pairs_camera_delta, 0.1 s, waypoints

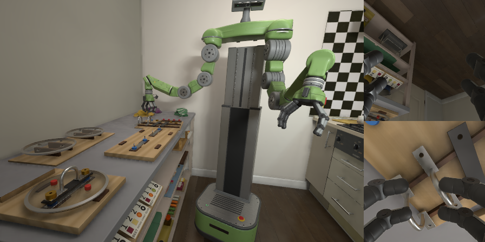R -265 -68 1402, -3 98 21, 74 16 -65, 30, tips 18 -23 131, 18 23 131, -18 23 131, -18 -23 131. L 421 24 624, -30 95 1, 60 19 -78, 96, tips 18 56 147, 18 -56 147, -18 -56 147, -18 56 147. Base. Camera 344, 3 -98 -22

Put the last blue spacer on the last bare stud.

R: position x=-8 y=+10 z=+72 rotation rx=+0.2 ry=+0.9 rz=+0.2 grip=+1 thumb thumb_x=+0 thumb_y=+0 thumb_z=+0 index index_x=+0 index_y=+0 index_z=+0 middle middle_x=+0 middle_y=+0 middle_z=+0 ring ring_x=+0 ring_y=+0 ring_z=+0 | L: position x=+0 y=+0 z=+0 rotation rx=-0.2 ry=+0.1 rz=+0.0 grip=+1 thumb thumb_x=+0 thumb_y=+0 thumb_z=+0 index index_x=+0 index_y=-1 index_z=+0 middle middle_x=+0 middle_y=-1 middle_z=+0 ring ring_x=+0 ring_y=+1 ring_z=+0 | base forward=+0 left=+0 turn_left=+0.1
